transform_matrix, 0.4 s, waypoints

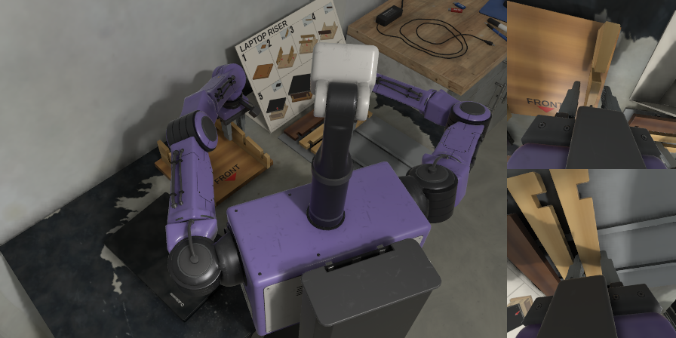R 540 -309 29, -5 12 -99, -91 -41 0, 33. L 627 24 64, 0 0 -100, 40 -91 0, 42. Base. Camera -364 242 1113, 61 -17 -77, -31 -95 -4
right matrix: 0.402 -0.914 -0.052 0.540 -0.907 -0.405 0.117 -0.309 -0.128 0.000 -0.992 0.029; gripper: 0.033
left matrix: 0.915 0.404 0.002 0.627 0.404 -0.915 -0.001 0.024 0.001 0.001 -1.000 0.064; gripper: 0.042
base: 0.000 0.000 0.000

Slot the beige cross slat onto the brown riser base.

right matrix: 0.527 -0.843 0.106 0.535 -0.835 -0.491 0.248 -0.252 -0.157 -0.219 -0.963 0.143; gripper: 0.000
left matrix: 0.969 0.245 -0.030 0.610 0.240 -0.963 -0.122 0.015 -0.059 0.111 -0.992 0.148
